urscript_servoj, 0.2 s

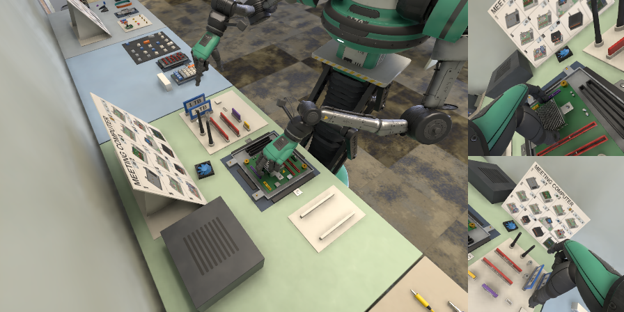R joints -5 53 12 130 45 -82 25, 410 -328 208, 0 0 -100, 100 0 0, 68, tips 15 -10 124, 15 102 125, 6 43 75, -10 40 66, -22 39 59. L joints 21 19 -47 102 6 -72 39, 453 14 38, 0 -2 -100, -98 21 0, 68, tips 16 -5 125, 23 -88 126, 6 -89 126, -10 -40 66, -21 -39 59. Torso joints 381. Base. Camera 846 295 703, -39 -47 -79, -72 69 -5
servoj([-0.0889, 0.9207, 0.2037, 2.2640, 0.7929, -1.4339, 0.4343]) # right
rq_move(74) # right
set_thumb([0.015, -0.010, 0.124]) # right
set_index([0.015, 0.102, 0.125]) # right
set_middle([0.006, 0.043, 0.075]) # right
set_ring([-0.010, 0.040, 0.066]) # right
set_little([-0.022, 0.039, 0.059]) # right
servoj([0.3713, 0.3262, -0.8233, 1.7862, 0.0987, -1.2511, 0.6837]) # left
rq_move(73) # left
set_thumb([0.016, -0.005, 0.125]) # left
set_index([0.023, -0.088, 0.126]) # left
set_middle([0.006, -0.089, 0.126]) # left
set_ring([-0.010, -0.040, 0.066]) # left
set_little([-0.021, -0.039, 0.059]) # left
set_torso([0.381])
set_base([0.000, 0.000, 0.0000])

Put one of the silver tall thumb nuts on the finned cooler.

servoj([-0.0788, 0.9064, 0.1494, 2.2099, 0.7585, -1.3662, 0.4057]) # right
rq_move(117) # right
set_thumb([0.015, 0.002, 0.124]) # right
set_index([0.015, 0.090, 0.125]) # right
set_ring([-0.010, 0.040, 0.065]) # right
set_little([-0.021, 0.039, 0.059]) # right
servoj([0.3880, 0.3431, -0.7963, 1.8627, 0.1339, -1.3278, 0.6663]) # left
rq_move(74) # left
set_thumb([0.015, -0.005, 0.125]) # left
set_base([0.000, 0.000, 0.0002])
